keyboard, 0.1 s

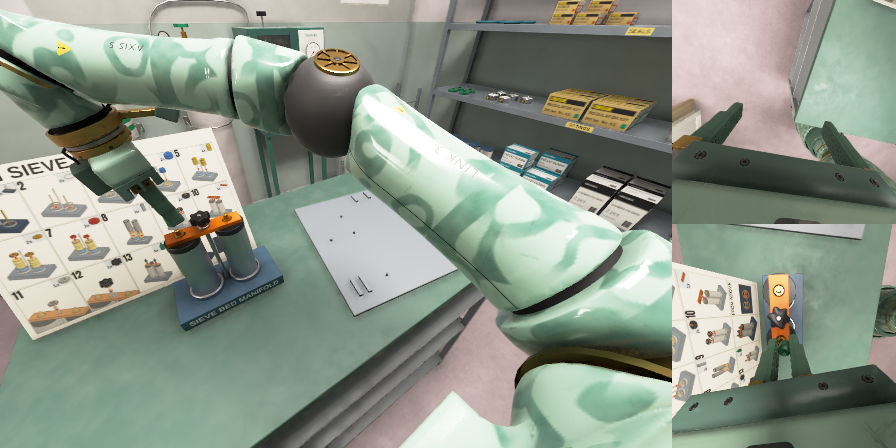R -258 234 301, 16 98 14, 71 -1 -71, 16. L -515 229 -51, 0 100 0, 83 0 56, 110. Base. Head -34 40. Camera 461, 0 65 76, 100 0 0

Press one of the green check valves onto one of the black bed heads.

R> a1 x16
